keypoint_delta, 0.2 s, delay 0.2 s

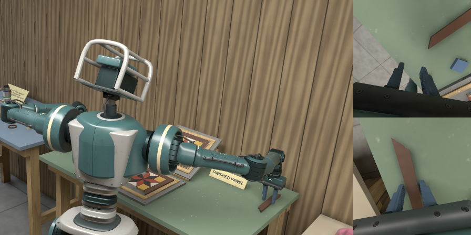R 482 901 1623, 0 100 -1, -79 0 61, 34. L -413 826 1846, 0 100 0, 100 0 4, 36. Base. Camera 923, 2 32 95, 100 -8 0

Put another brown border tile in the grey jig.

R499497499493499508510499495 L500500500 B500500500
